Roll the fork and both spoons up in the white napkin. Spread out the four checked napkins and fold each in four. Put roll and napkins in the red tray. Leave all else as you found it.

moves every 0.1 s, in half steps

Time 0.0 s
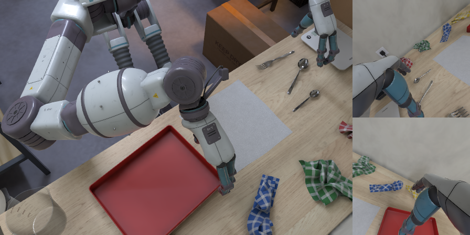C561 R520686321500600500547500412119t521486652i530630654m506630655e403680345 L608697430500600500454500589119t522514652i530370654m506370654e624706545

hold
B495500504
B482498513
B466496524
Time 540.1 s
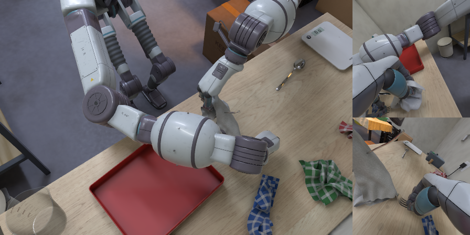C561 R561733344500600500579500561000t520550653i530559652m507556649e446702370 L523709383500600500564500577000t519454654i530437655m505441654e600695490

L509494493
L509494493
L509496493
L507496493
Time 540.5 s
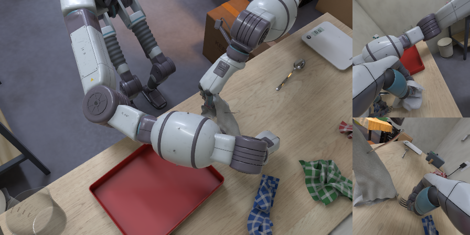C561 R561733344500600500579500561000t520550653i530559652m507556649e446702370 L524707383500600500564500577000t519454654i530437655m505441654e600694490

L507496493
L507496493
L509496493
L509494493
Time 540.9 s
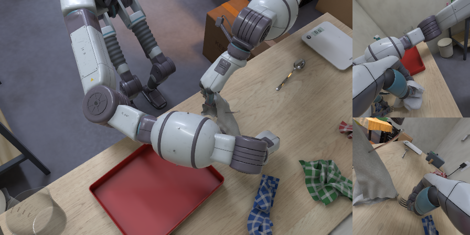C561 R561733344500600500579500561000t520550653i530559652m507556649e446702370 L524704383500600500564500577000t519454654i530437655m505441654e600693489

L509494493
L509496491
L509496491
L509496493
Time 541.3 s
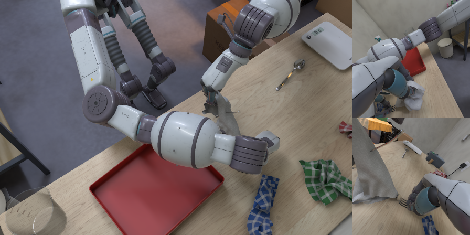C561 R561733344500600500579500561000t520550653i530559652m507556649e446702370 L525702383500600500564500577000t519454654i530437655m505441654e600692489

L509496493
L509496493
L509496491
L509496491
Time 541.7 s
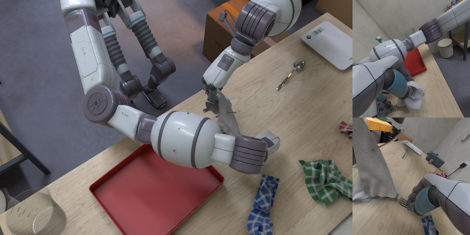C561 R561733344500600500579500561000t520550653i530559652m507556649e446702370 L526700383500600500564500577000t519454654i530437655m505441654e600691489

L509496491
L509494491
L509494491
L509496493
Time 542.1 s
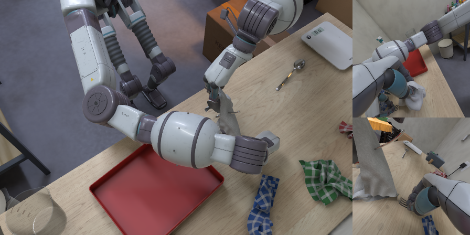C561 R561733344500600500579500561000t520550653i530559652m507556649e446702370 L527697383500600500564500577000t519454654i530437655m505441654e600689488

L509498493e502488500
L511498493
L509496491
L509496491
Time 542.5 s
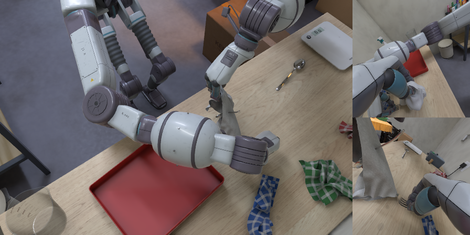C561 R561733344500600500579500561000t520550653i530559652m507556649e446702370 L527695383500600500564500577000t519454654i530437655m505441654e601688489

L509498491
L509500493
L509500493
hold
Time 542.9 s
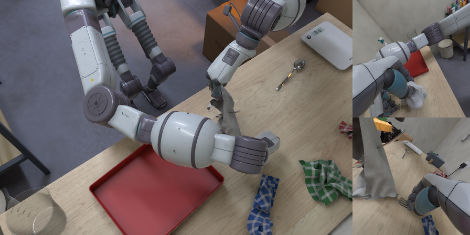C561 R561733344500600500579500561000t520550653i530559652m507556649e446702370 L528694383500600500564500577000t519454654i530437655m505441654e600687488

L507502491
hold
hold
Rt505534485
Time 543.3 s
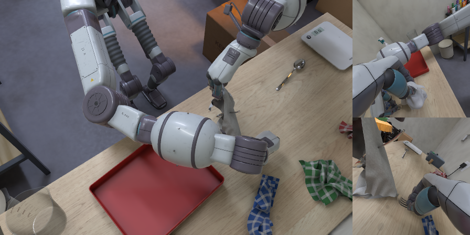C561 R561733344500600500579500561000t520550653i530559652m507556649e446702370 L528693383500600500564500577000t519454654i530437655m505441654e600687488

hold
Rt505533485
Rt505532486i499485493
hold
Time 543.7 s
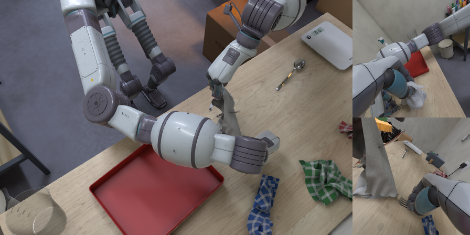C561 R561733344500600500579500561000t519550653i529559652m507556649e446702370 L528693383500600500564500577000t519454654i530437655m505441654e600687488

Ri500485493 L507506493
Rt506532487i503486494
Rm500500501
Rt505530488i501487494m500501501
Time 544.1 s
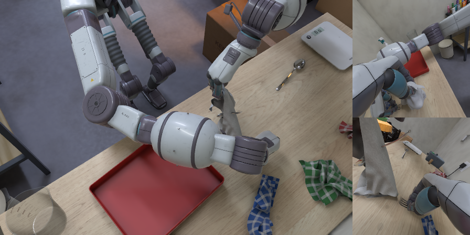C561 R562733344501600500579499561000t520550654i530559653m506556650e446702370 L529693383500600500564500577000t519454654i530437655m505441654e600686488

Rt504524491i499490496m500502502
Rt503519493i499493497m500503502
Rt504520493
Rt504523491i500492496m500502501
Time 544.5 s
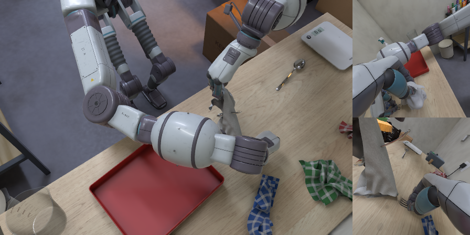C561 R562733344501600500579500561000t519550654i529559653m507557650e446702370 L528693383500600500564500577000t519454654i530437655m505441654e600686488

Rt505525490i500490496m500501501
Rt505527489i499488495m500500501
Rt505529487i499487494m500499500
Rt504525490i499490496m500501501
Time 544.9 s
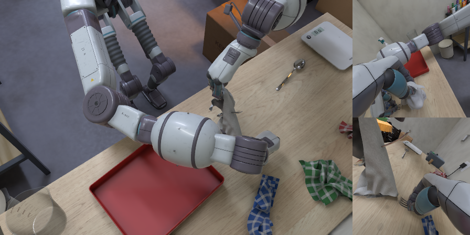C561 R561733344501600500579500561000t519550653i529559652m506557650e446702370 L528693383500600500564500577000t519454654i530437655m505441654e600686488

Rt505526490
Rt505527489i500489495m500500501
Rt505525491i500491496m500501501
Rt505524491
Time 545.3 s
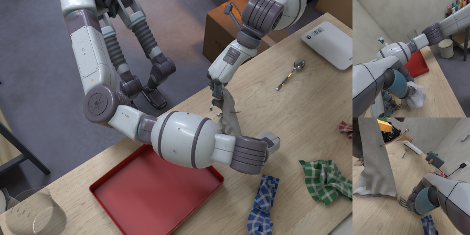C561 R562733344501600500579500561000t520550653i530559653m506557650e446702370 L529693383500600500564500577000t519454654i530437655m505441654e600686488

Rt504523491i499491496
Ri499492497
Ri499491496
hold
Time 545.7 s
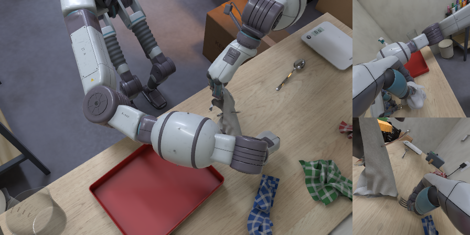C561 R562733344501600500579500561000t519550653i529559653m506557650e446702370 L528693383500600500564500577000t519454654i530437655m505441654e600686488

hold
Rt505525490
Rt505526490i500490496
hold
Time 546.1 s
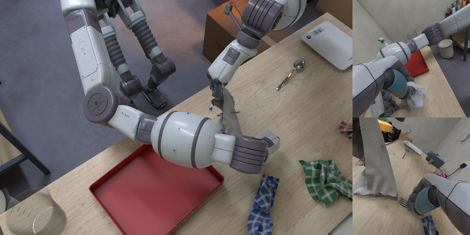C561 R562733344501600500579500561000t519550653i529559653m506557650e446702370 L528693383500600500564500577000t519454654i530437655m505441654e600686488

Rt505525490
Rt504523491i499492496
hold
Rt505524491i499491496
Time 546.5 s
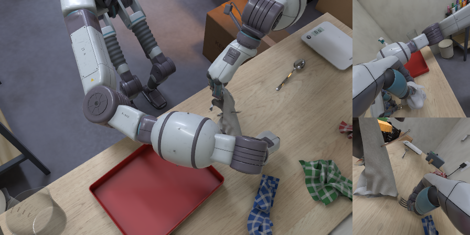C561 R561733344501600500579500561000t519550653i529559652m506558650e446702370 L528693383500600500564500577000t519454654i530437655m505441654e600686488

Rt506528489i500488495m500499500
hold
Rt505525490i499490495
Rt506535484i497483492m500497499
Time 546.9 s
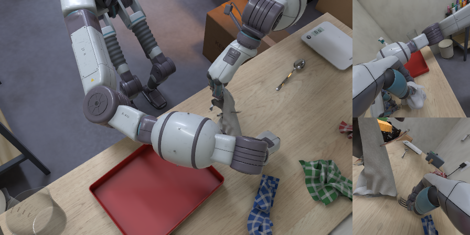C561 R562733344501600500579500561000t520550653i531559653m506558651e446702370 L529693383500600500564500577000t519454654i530437655m505441654e600686488

Rt506535484
hold
hold
hold
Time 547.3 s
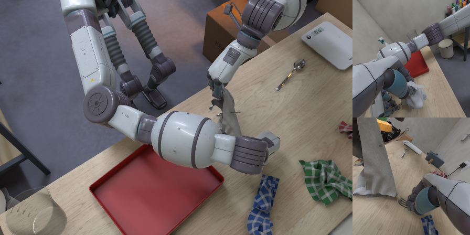C561 R562733344500600500579500561000t520550653i531558653m506557651e446702370 L529693383500600500564500577000t519454654i530437655m505441654e600686488

hold
hold
hold
Ri497484492
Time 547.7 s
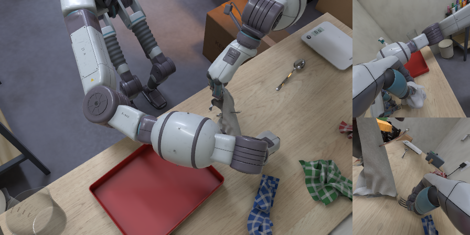C561 R562733344500600500579500561000t519550653i531558653m506557651e446702370 L528693383500600500564500577000t519454654i530437655m505441654e600686488

hold
hold
hold
hold
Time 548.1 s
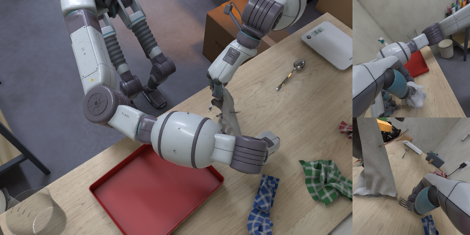C561 R561733344500600500579500561000t519550653i531557653m506557651e446702370 L528693383500600500564500577000t519454654i530437655m505441654e600686488

hold
hold
hold
hold
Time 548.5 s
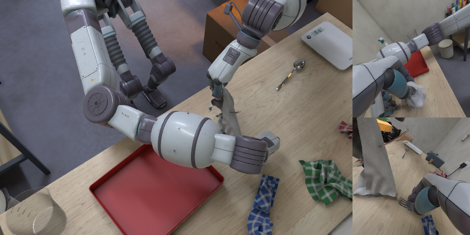C561 R561733344500600500579500561000t519550653i531557653m506557651e446702370 L528693383500600500564500577000t519454654i530437655m505441654e600686488

hold
hold
hold
hold
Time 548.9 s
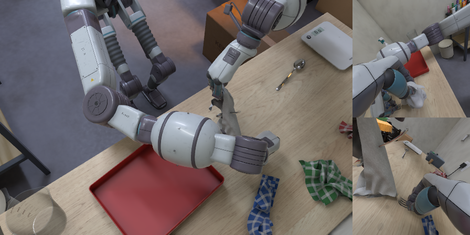C561 R561733344500600500579500561000t519550653i531557653m506557651e446702370 L528693383500600500564500577000t519454654i530437655m505441654e600686488

hold
L509512493
L513520495
L516528498
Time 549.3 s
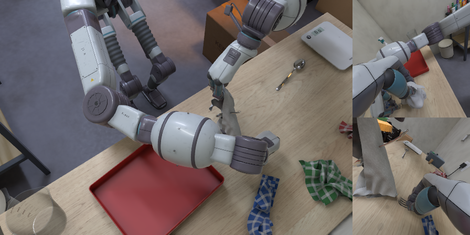C561 R561733344500600500579500561000t519550653i531557653m506557651e446702370 L529694383500600500564500577000t519454654i530437655m505441654e601687489

L518532498
L520534498
L522538498
L522538500
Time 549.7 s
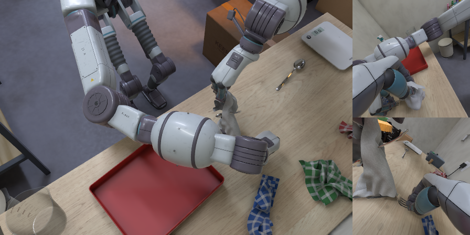C561 R561733344500600500579500561000t519550653i531557653m506557651e446702370 L532700384500600500564500577000t519454654i530437655m505441654e602691492

L522538500
L520538498e506512519
L518538498
L518538498
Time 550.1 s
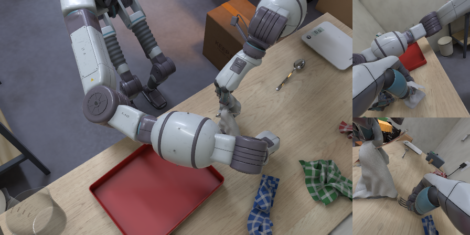C561 R561733344500600500579500561000t519550653i531557653m506557651e446702370 L536706385500600500564500577000t519454654i530437655m505441654e603694496

Rm501497498 L518540498
L518540496
L518542496
L518542496
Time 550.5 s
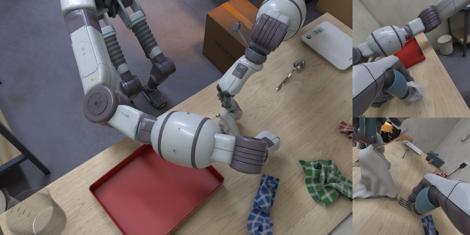C561 R561733344500600500579500561000t519550653i531557653m507558651e446702370 L538713386500600500564500577000t519454654i530437655m505441654e604698499

L518542496
L516538496
L515536495
L513528495
